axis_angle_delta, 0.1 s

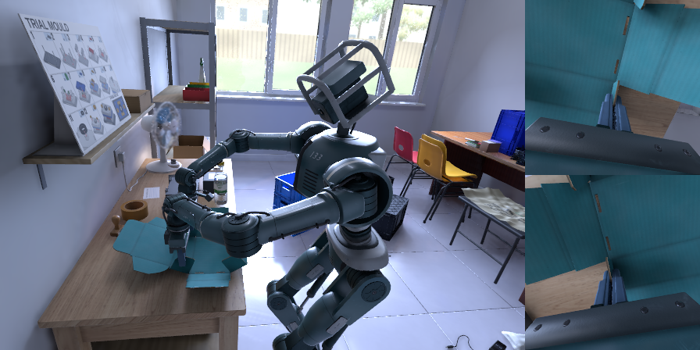R 524 -131 54, -5 0 -100, -1 100 0, 3. L 524 79 54, -4 0 -100, -1 100 0, 3. Base. Camera 370 893 703, -10 -92 -38, -99 9 6

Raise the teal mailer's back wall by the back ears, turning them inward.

right position: 0.0 0.5 0.2; rotation: 0.00 -1.00 -0.06 8.9; gripper: 0.4
left position: 0.0 0.8 0.0; rotation: 0.04 -1.00 0.00 9.3; gripper: 0.4
base: 0.0 0.0 0.0
